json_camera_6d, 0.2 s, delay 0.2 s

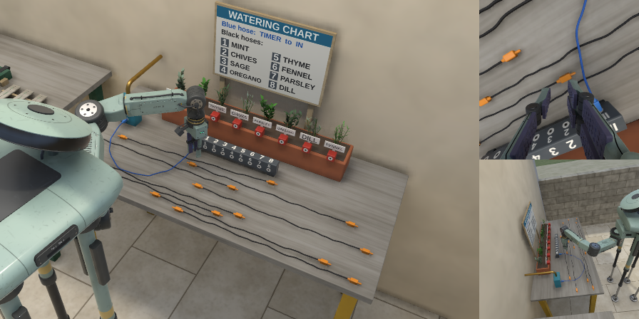R -169 -35 1848, -6 74 68, -59 -57 57, 26. Base. Camera 1320, 6 -74 -67
{"arm": {"position": [-0.169, -0.035, 1.848], "rotation": [-0.805, 0.362, -0.469, -0.589, -0.574, 0.569], "gripper": 0.026}, "base": [0.000, 0.000, 0.000]}

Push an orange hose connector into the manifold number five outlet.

{"arm": {"position": [-0.138, -0.002, 1.818], "rotation": [-0.944, 0.171, -0.281, -0.322, -0.654, 0.684], "gripper": 0.026}, "base": [0.000, 0.000, 0.000]}
